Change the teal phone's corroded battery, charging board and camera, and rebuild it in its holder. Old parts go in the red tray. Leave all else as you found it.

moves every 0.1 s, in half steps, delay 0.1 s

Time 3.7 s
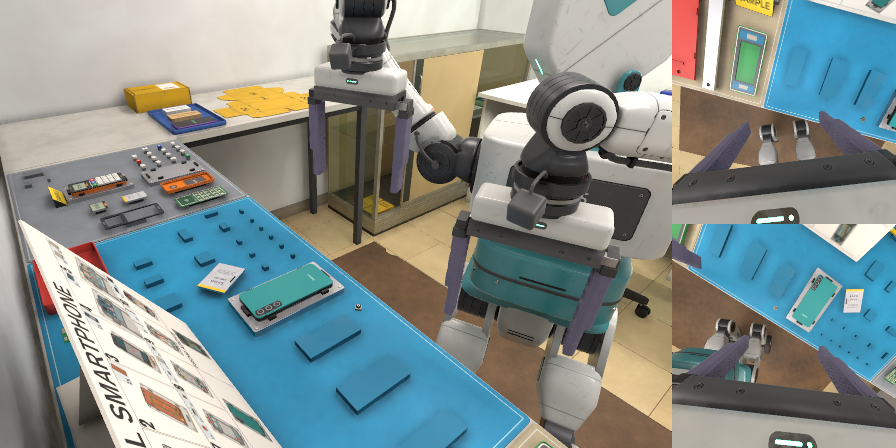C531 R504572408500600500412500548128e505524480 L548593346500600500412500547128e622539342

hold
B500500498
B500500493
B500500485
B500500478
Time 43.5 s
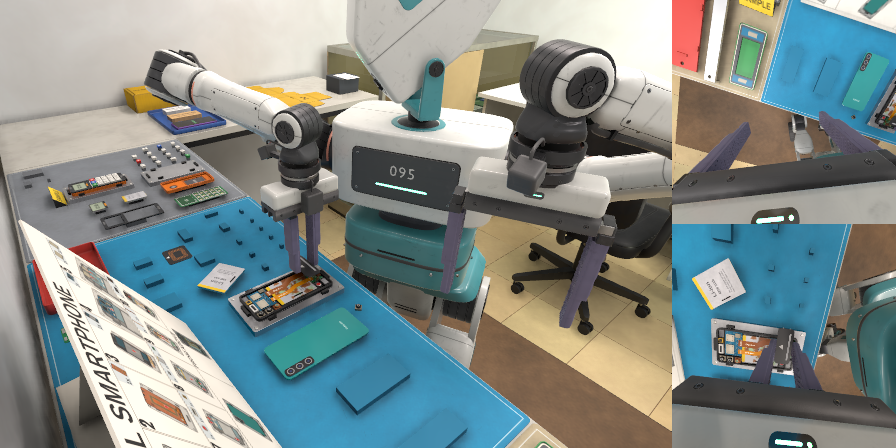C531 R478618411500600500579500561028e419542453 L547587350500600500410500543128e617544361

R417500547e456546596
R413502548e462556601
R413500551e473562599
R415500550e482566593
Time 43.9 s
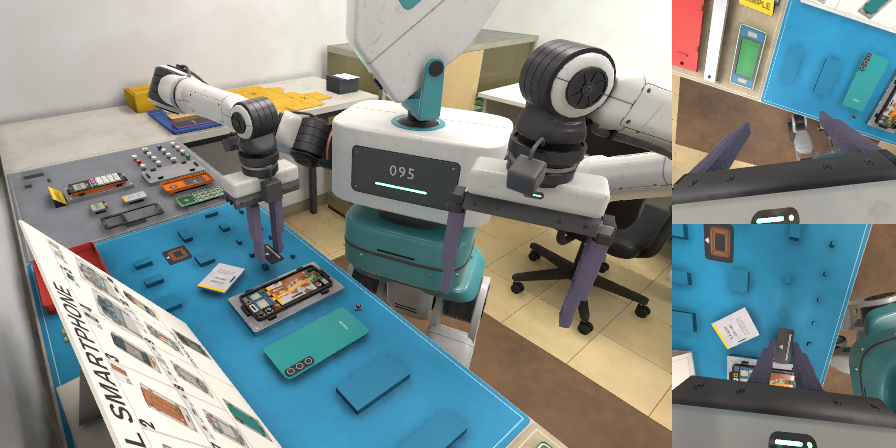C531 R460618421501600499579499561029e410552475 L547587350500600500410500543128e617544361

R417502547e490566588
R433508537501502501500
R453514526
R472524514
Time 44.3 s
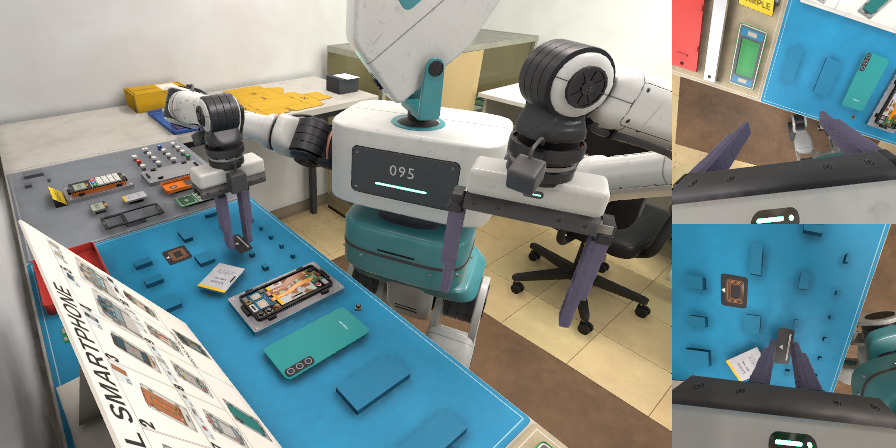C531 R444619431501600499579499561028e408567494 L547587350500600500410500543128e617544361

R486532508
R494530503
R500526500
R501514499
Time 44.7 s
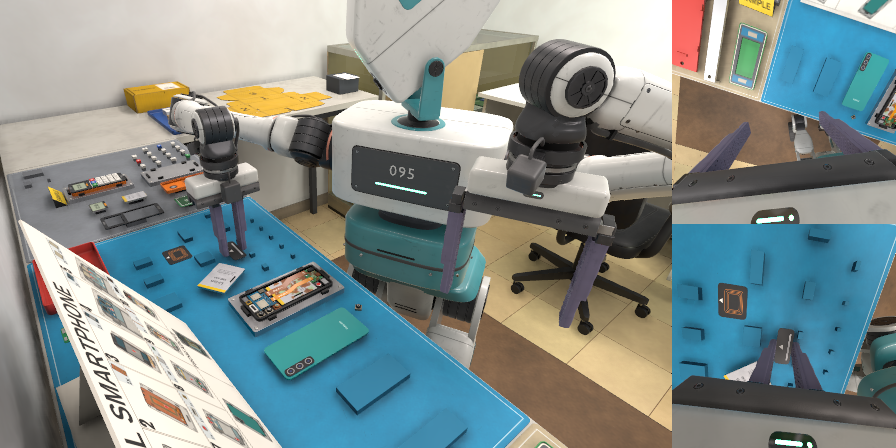C531 R442625432500600500579500561028e408572498 L547587350500600500410500543128e617544361

R500504500
hold
hold
R500502500500500500510
R500502500500500500505
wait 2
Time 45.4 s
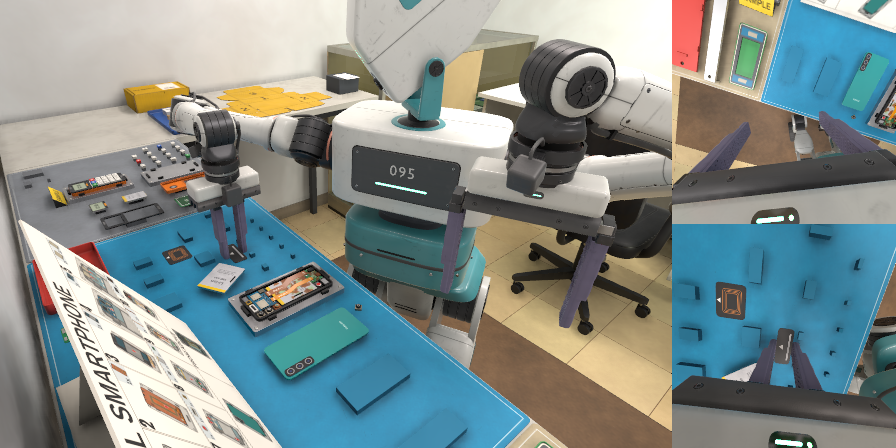C531 R442626432500600500579500561028e408573498 L547587350500600500410500543128e617544361

hold
hold
R499496499
R499484499
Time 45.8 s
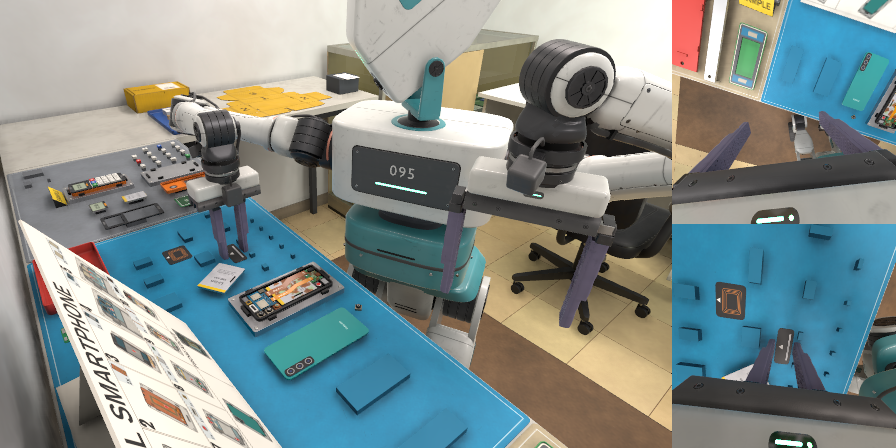C531 R442626432500600500579500561033e408573498 L547587350500600500410500543128e617544361

R504470496500500500540
R514460489500500500540
R527464473500500500540
R543482455500500500540e499440439
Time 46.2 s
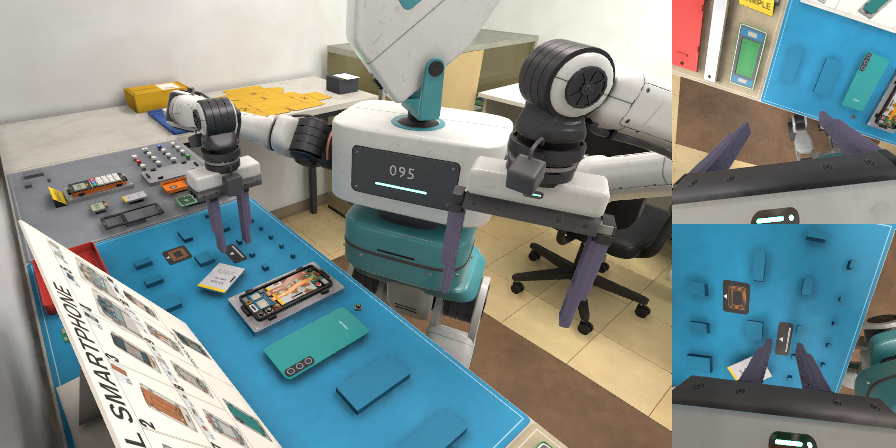C531 R444619430500600500579500561055e407569495 L547587350500600500410500543128e617544361

R557496441500500500531
R567500434
R570502432
R572502430e529446401
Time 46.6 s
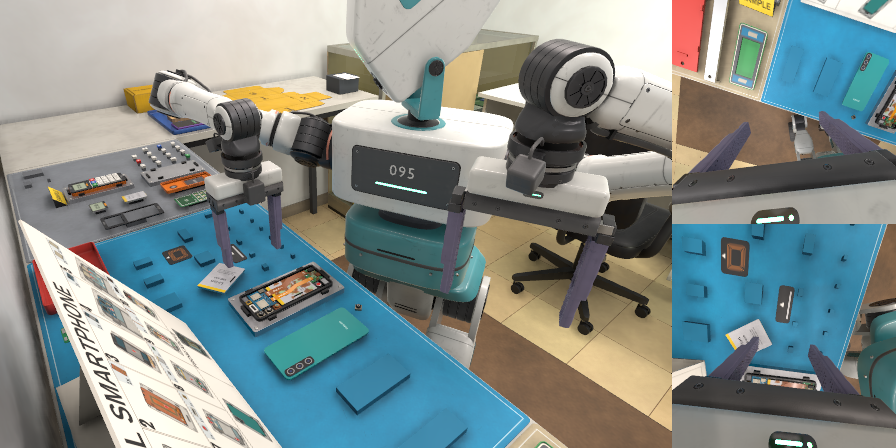C531 R457618417499600500579500561096e408556478 L547587350500600500410500543128e617544361

R569502433
R563502439
R550502451
R533502468
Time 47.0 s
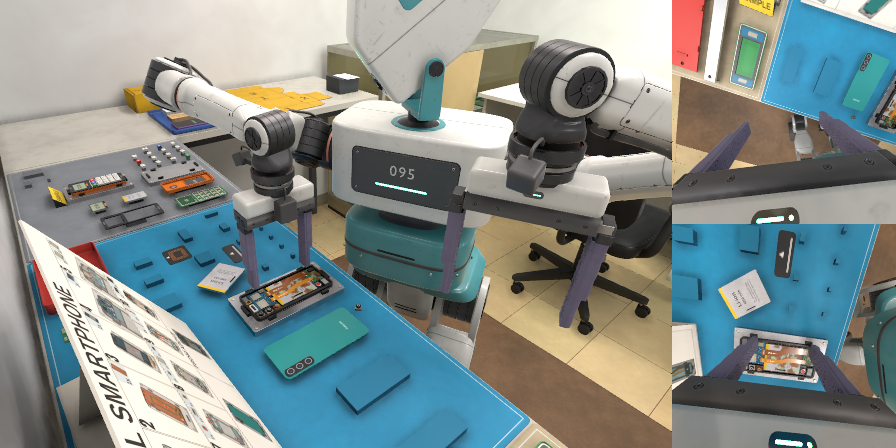C531 R471619403499600501579500561096e416546456 L547587350500600500410500543128e617544361

R517500483
R506500494
hold
hold
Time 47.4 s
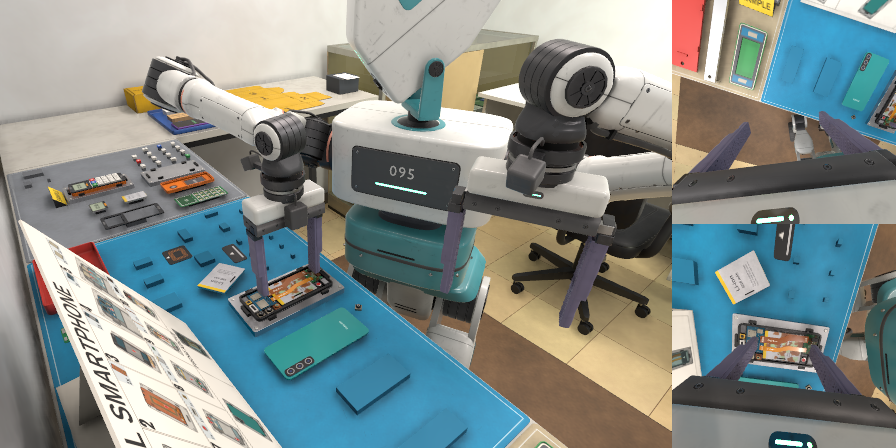C531 R475619400500600500579500561096e419544450 L547587350500600500410500543128e617544361

R500512500
R500524500499498501500
R500522500
R500512500
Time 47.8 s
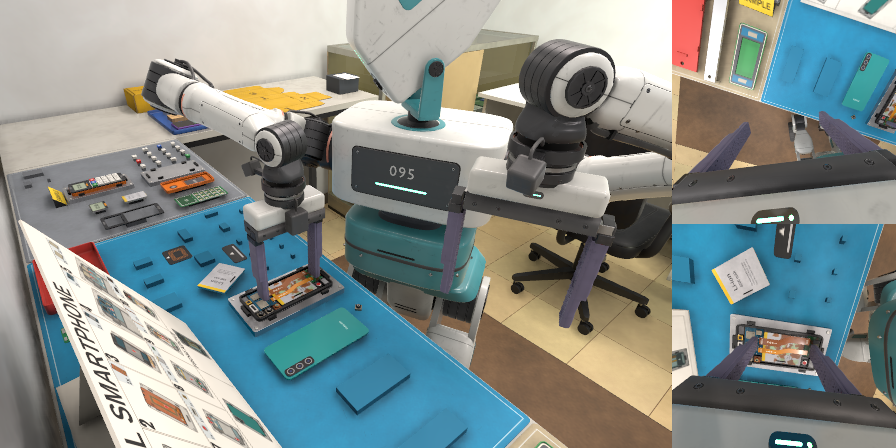C531 R474622400500600499579501561096e418545450 L547587350500600500410500543128e617544361

R500512500499500501495
hold
hold
hold
hold
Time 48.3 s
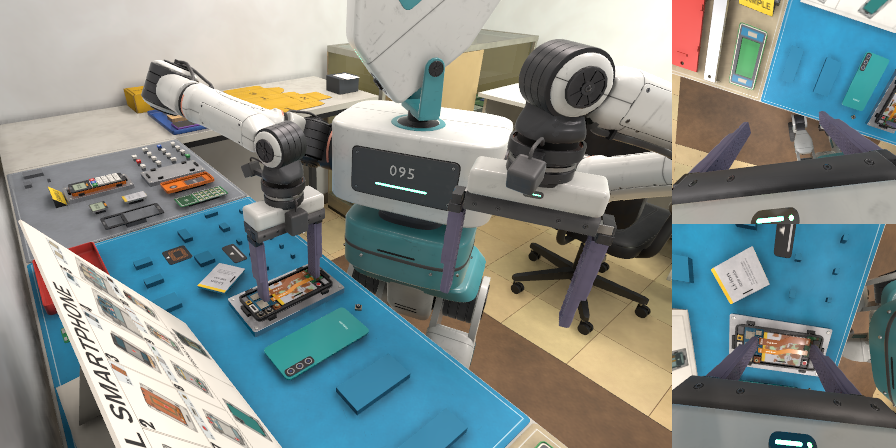C531 R475622400500600499579500562096e418546450 L547587350500600500410500543128e617544361

hold
R499512499500500503493
hold
hold
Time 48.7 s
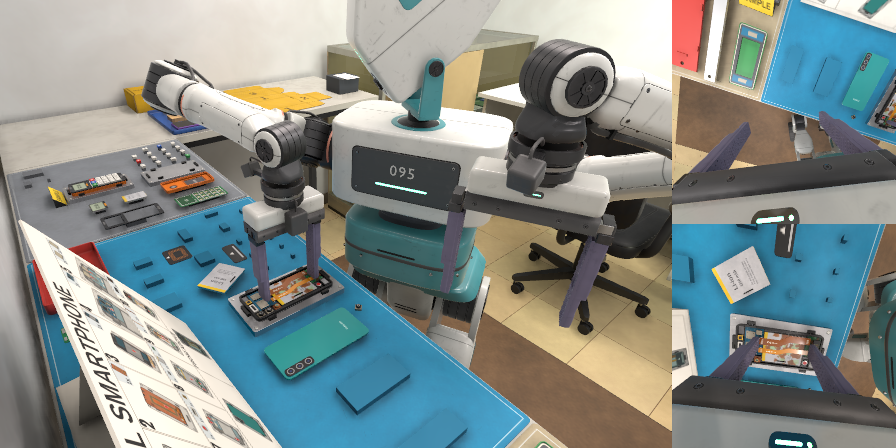C531 R474622400500600499579500562091e418546449 L547587350500600500410500543128e617544361

hold
R500510500500500500494
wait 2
R500506500503500497500
R500500500503500494500
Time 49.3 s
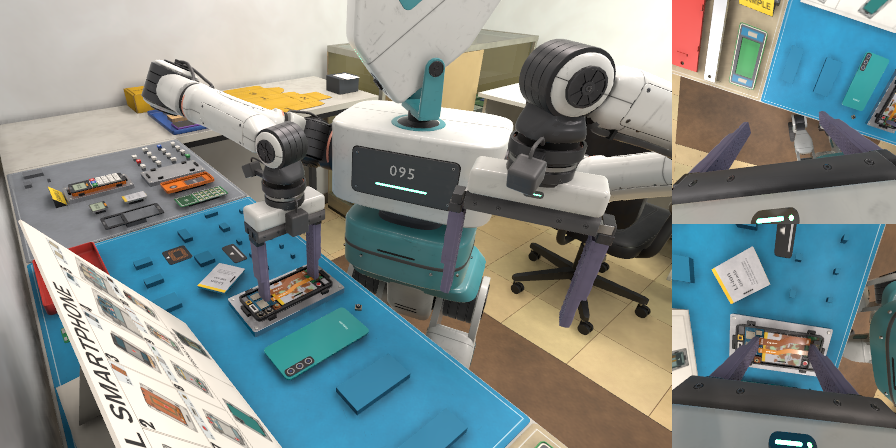C531 R474622400499600499579501562091e418545449 L547587350500600500410500543128e617544361

R500498500506500492500
Re497502503
R500498500
R500494500499500501500
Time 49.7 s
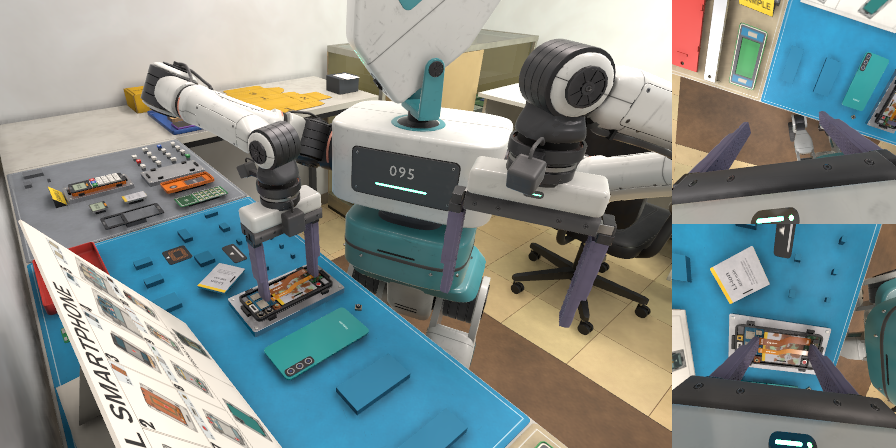C531 R474621400503600502579496562091e418546450 L547587350500600500410500543128e617544361

R500488500497500503500
R500484500497500506500
R500488500
R500496500499500501500
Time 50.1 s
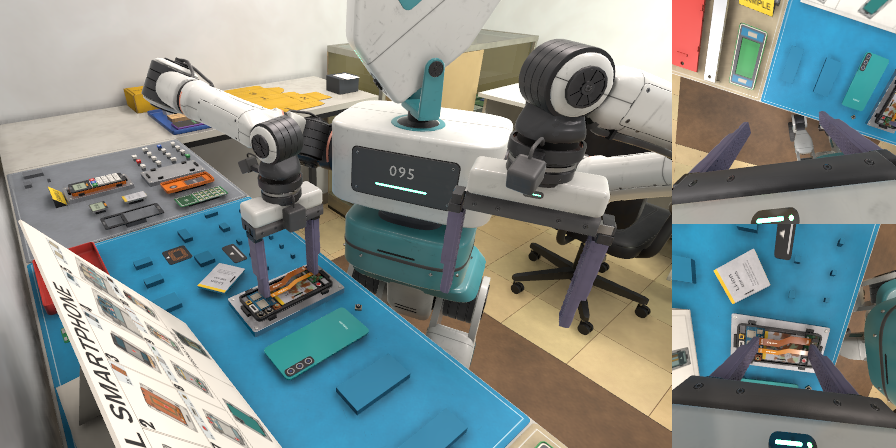C531 R474619400501600500579499561091e419544450 L547587350500600500410500543128e617544361

hold
hold
R487500501
R470500504
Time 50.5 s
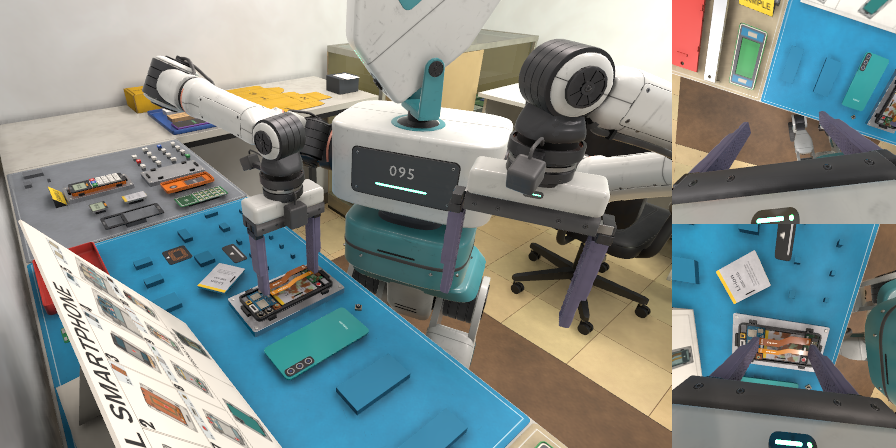C531 R474618400500600500579500561091e419544451 L547587350500600500410500543128e617544361

R446500508
R425500509
R408500509e471526562
R399498512
